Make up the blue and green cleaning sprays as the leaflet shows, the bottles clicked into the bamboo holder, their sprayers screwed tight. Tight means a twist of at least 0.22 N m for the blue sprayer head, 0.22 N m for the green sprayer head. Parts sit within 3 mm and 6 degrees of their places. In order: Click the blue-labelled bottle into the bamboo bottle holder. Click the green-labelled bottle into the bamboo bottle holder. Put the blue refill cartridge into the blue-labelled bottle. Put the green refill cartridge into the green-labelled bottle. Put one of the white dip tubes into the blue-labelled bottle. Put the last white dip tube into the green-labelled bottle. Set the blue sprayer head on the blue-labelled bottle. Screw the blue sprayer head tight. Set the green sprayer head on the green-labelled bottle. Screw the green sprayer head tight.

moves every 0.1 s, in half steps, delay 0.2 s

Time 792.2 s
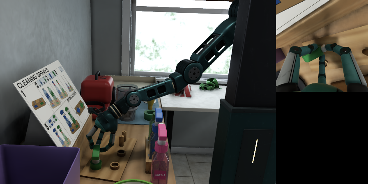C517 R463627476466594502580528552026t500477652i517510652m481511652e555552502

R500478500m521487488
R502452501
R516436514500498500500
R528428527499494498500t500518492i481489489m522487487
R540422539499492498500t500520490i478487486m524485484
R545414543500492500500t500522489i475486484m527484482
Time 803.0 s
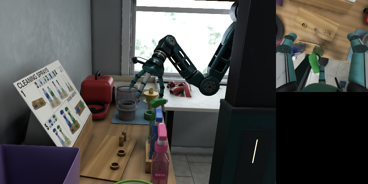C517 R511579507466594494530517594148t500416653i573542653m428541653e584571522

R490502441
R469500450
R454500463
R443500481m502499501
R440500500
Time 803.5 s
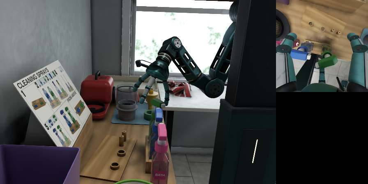C517 R511579493467594495530516594148t500416653i573542653m424544651e585572517

R444500524m504498502
R456500542m504498503
R473500553m505497503
R494500560
R514500558
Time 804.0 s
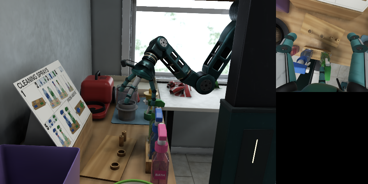C517 R497579495467594494531516594148t500416653i573542653m425543652e575567518

R533500551
R549502534
R558502515m498501499
R559502496m497502499
R556500476m496502498
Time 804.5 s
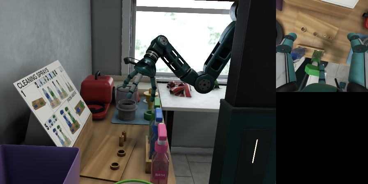C517 R502579508466594494530517594148t500416653i573542653m430540654e578569523

R542500457m496502498
R526502445m496502498
R504502441
R484502442m498501499
R464500452
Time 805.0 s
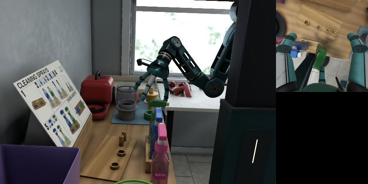C517 R514579501466594495530516594148t500416653i573542653m427542653e588573520

R451500466
R442500487m502499501
R442500508
R447500527m504498502
R460500542
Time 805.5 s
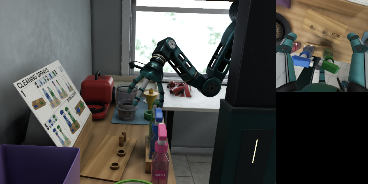C517 R505580491467594495530516594148t500416653i573542653m423544651e580570516

R476500548m505497502
R490500546
R502500537
R508500527
R509500516
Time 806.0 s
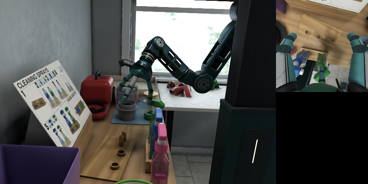C517 R496580500467594494531517594148t500416653i573542653m429541653e574567520

Rm498501500
hold
Rm497502499
hold
hold
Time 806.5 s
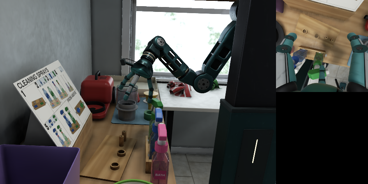C517 R497580504467594494531516594148t500416653i573542653m429541654e575568522

R504500507m497502499
R508500512m497502498
R512500513m497502498
R512500513m497502498
R514500513
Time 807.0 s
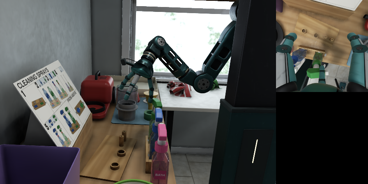C517 R498580506467594494531516594148t500416653i573542653m428541653e575568522

R513500511m494503498
R514500506m493504497
R516500504m491505496
R517502501m489506495
R517502501m487507494
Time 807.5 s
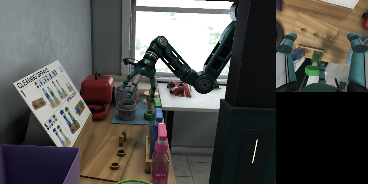C517 R500580508466594494531517594147t500416653i573542653m433539655e577569523

R517502501m485509493
R516502500m483510492
Rm481511491
Rm479512490
Rm478513489
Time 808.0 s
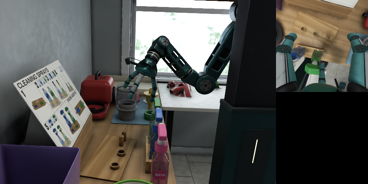C517 R502580508466594494530517594145t500416653i573542653m436537656e579569523

Rm476514487
Rm475514486
Rm474515485
Rm473516485
R506502500m473516484
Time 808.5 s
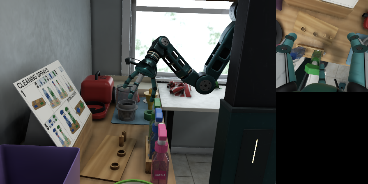C517 R501580508465594494530517594146t500416653i573542653m434538655e579569523

R498502501m472516484
R494496502m473515483
R494484502
R501460502
R504436501m484509488
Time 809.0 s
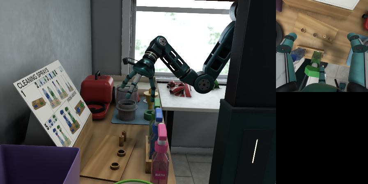C517 R499579508465594494530517594148t500416653i573542653m423545651e577569523

R508418498m487508491
R503414497m509495506
R499430498m518490512
R496454499m517490511
R498476501m510494506
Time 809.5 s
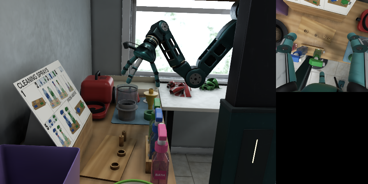C517 R499561508466594494530517594148t500416653i573542653m413550644e566563524

hold
hold
hold
hold
hold
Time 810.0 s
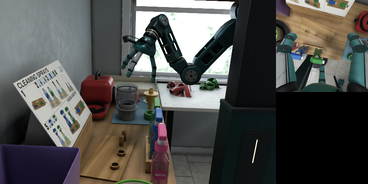C517 R499557508467594494530516594148t500416653i573542653m426543653e562560524

hold
R500500500
hold
hold
hold
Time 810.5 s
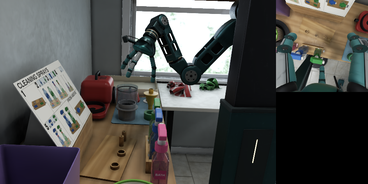C517 R499557508467594494530516594148t500416653i573542653m426543653e562560524

hold
hold
hold
hold
hold
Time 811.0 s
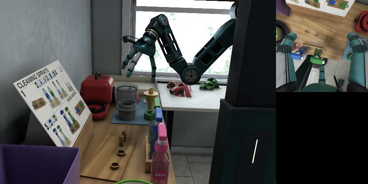C517 R499557508467594494530516594148t500416653i573542653m426543653e562560524

hold
hold
hold
hold
hold
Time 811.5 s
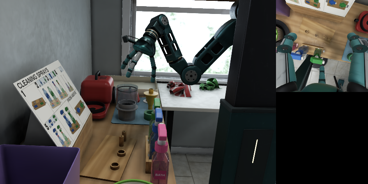C517 R499557508467594494530516594148t500416653i573542653m426543653e561560524

done
